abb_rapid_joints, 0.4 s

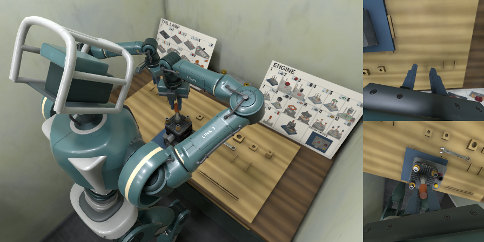R joints 113 21 -93 112 -69 87 60, 345 -22 273, 0 0 -100, 49 -87 0, 19. L joints 89 49 -85 104 -90 94 -142, 458 218 186, 0 0 -100, 29 96 0, 30. Torso joints 360. Base. Camera -92 -494 947, 45 46 -77, 66 -75 -7
T_ROB_R: MoveAbsJ [112.5,21.1,-92.7,111.8,-68.6,87.4,60.4], vmax, fine, tool0;
T_ROB_R: g_MoveTo 18.5;
T_ROB_L: MoveAbsJ [89.0,49.0,-85.3,103.6,-89.6,94.2,-142.5], vmax, fine, tool0;
T_ROB_L: g_MoveTo 29.9;
Set_torso [359.6];
Set_base [0.0,0.0,0.0];

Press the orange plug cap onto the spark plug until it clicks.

T_ROB_R: MoveAbsJ [111.4,21.0,-93.8,112.2,-70.1,86.3,60.8], vmax, fine, tool0;
T_ROB_R: g_MoveTo 0.0;
Set_base [0.1,-0.1,0.0];
